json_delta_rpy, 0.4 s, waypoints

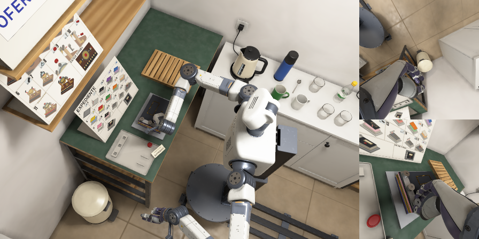R 503 -127 90, -1 -3 -100, 47 -88 2, 16, tips 14 32 123, 24 63 124, 6 62 125, -10 43 56, -22 42 51. L 463 403 160, 95 -3 -31, 31 1 95, 10, tips 15 -34 124, 24 -59 125, 7 -60 125, -10 -40 66, -21 -39 59. Camera 398 645 1703, -1 -46 -89, -98 -17 10

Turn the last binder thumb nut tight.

{"right": {"position": {"x": -1.0, "y": -0.1, "z": 0.0}, "rotation": {"roll": 0.0, "pitch": 0.0, "yaw": 8.2}, "grip": 0.03, "thumb": {"thumb_x": 0.6, "thumb_y": 0.9, "thumb_z": 0.0}, "index": {"index_x": -0.1, "index_y": 0.1, "index_z": 0.0}, "middle": {"middle_x": 0.0, "middle_y": 0.5, "middle_z": 0.0}, "ring": {"ring_x": 0.1, "ring_y": -0.4, "ring_z": -0.1}, "little": {"little_x": 0.4, "little_y": 0.0, "little_z": 0.0}}, "left": {"index": {"index_x": 0.0, "index_y": 0.2, "index_z": -0.1}, "middle": {"middle_x": -0.2, "middle_y": -0.8, "middle_z": 0.1}, "ring": {"ring_x": -0.1, "ring_y": 0.0, "ring_z": -0.2}, "little": {"little_x": 0.3, "little_y": 0.0, "little_z": 0.1}}}
